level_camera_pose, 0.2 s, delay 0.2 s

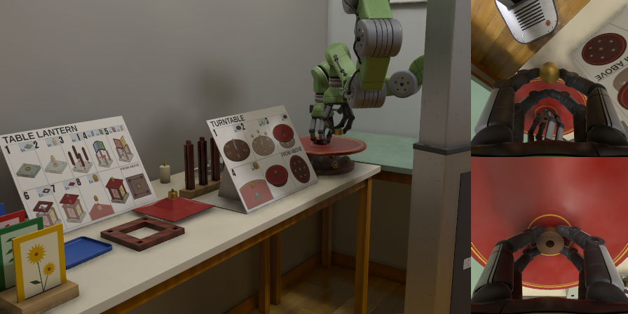R 328 403 2015, 0 100 0, -59 0 -81, 17, tips 19 -15 145, 18 18 145, -18 20 145, -18 -18 145. L 348 328 1829, 1 100 1, -99 1 -16, 25, tips 18 20 146, 18 -21 147, -18 -5 141, -18 5 141. Base. Camera 514, 0 22 97, 100 2 0
R582601754500600500441500419017t500500500i500500500m500500500r500500500 L587582707501600501401501484025t500500500i500500500m500500500r500500500 B500500500

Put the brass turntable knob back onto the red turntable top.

R582601754500600500441500419002t497530482i509458474m508453464r508544471 L587582707500600500401500484010t500479491i500532485m500514492r500486492
